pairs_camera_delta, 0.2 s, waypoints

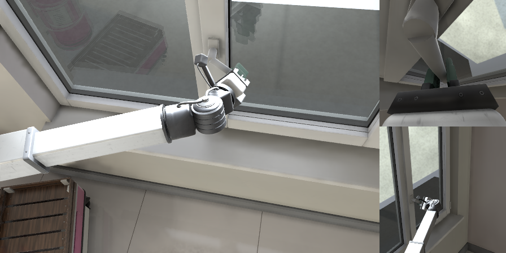R 126 -140 899, 45 -62 64, 56 -36 -74, 17. Camera 1666, -11 -52 -85

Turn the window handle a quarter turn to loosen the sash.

position x=+13 y=-8 z=-20 rotation rx=-2.9 ry=+11.0 rz=-6.3 grip=-17
